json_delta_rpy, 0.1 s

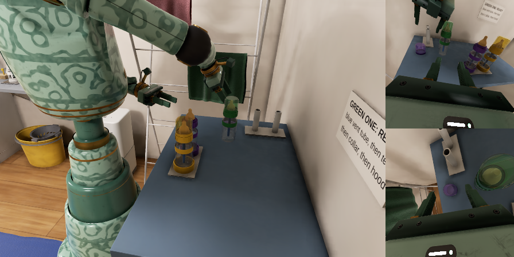R 527 0 145, 55 -4 -83, -40 -89 -22, 72. L 306 48 122, 75 -64 -17, -65 -76 0, 40. Base. Camera 166 -850 502, 22 85 -48, 97 -24 2

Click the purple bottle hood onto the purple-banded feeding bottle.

{"right": {"position": {"x": 7.9, "y": 6.5, "z": -17.9}, "rotation": {"roll": -3.8, "pitch": -1.3, "yaw": 4.8}}}
